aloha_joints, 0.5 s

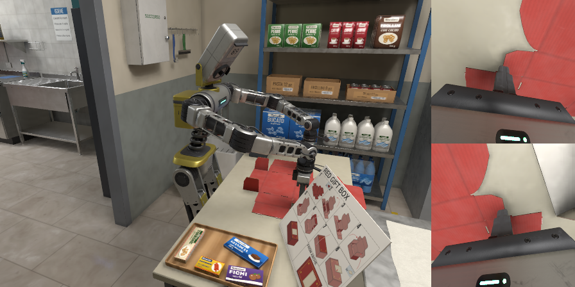R joints 80 31 -99 71 86 -74 42, 532 -187 63, 0 0 -100, 0 -100 0, 0. L joints 76 31 -92 71 82 -77 41, 533 186 63, 0 0 -100, -1 -100 0, 0. Torso joints 446. Base. Camera 543 -1261 700, -32 87 -36, 94 35 0
[1.333, 0.535, -1.609, 1.236, 1.427, -1.351, 0.710, 0.00, 1.397, 0.534, -1.723, 1.244, 1.498, -1.294, 0.733, 0.00, 0.446, 0.000, 0.000, 0.000]

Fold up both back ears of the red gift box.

[1.248, 0.531, -1.613, 1.147, 1.397, -1.268, 0.639, 0.00, 1.307, 0.533, -1.726, 1.160, 1.467, -1.214, 0.665, 0.00, 0.446, 0.000, 0.000, 0.000]
